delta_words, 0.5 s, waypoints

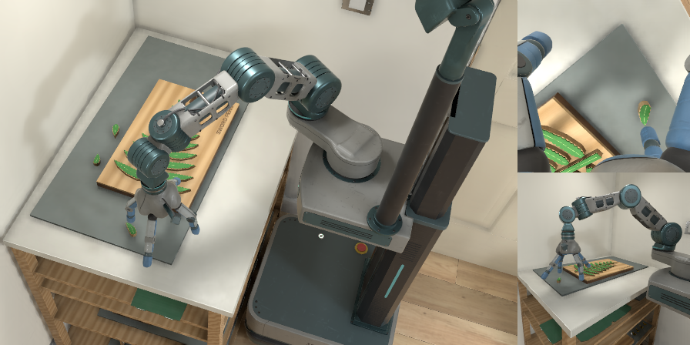R -132 1411 852, 8 100 -3, -97 9 21, 149, tips 0 -82 158, 124 0 138, 0 85 158, -124 0 138. Base. Camera 1491, 6 81 59, 100 -8 0

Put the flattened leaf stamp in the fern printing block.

R left 72 down 3 away 25 tipnear 1 ccw 40 tipleft 4 close 41t500522499i500500500m500479499r500500500
